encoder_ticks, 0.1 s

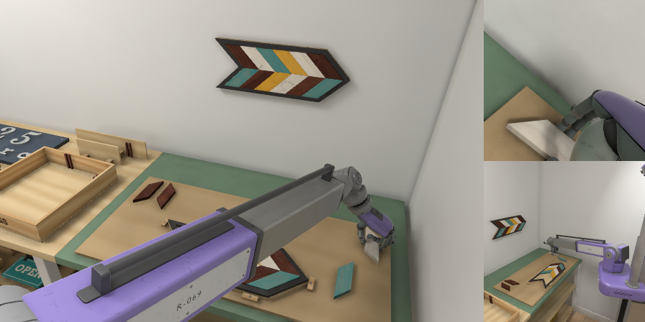R joints 40 78 318 -37 -66 79, 636 -608 28, 0 0 -100, -28 -96 0, 32, tips 15 23 121, 24 70 123, 6 70 122, -9 31 76, -18 32 67. Torso joints 697. Base. Camera -146 -232 775, 85 1 -53, 2 -100 2
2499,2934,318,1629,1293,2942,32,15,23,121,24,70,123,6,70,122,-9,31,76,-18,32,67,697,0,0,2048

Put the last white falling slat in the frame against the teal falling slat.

2498,2938,316,1630,1290,2940,17,18,49,112,23,56,120,5,56,117,-9,30,72,-16,32,63,697,0,0,2048
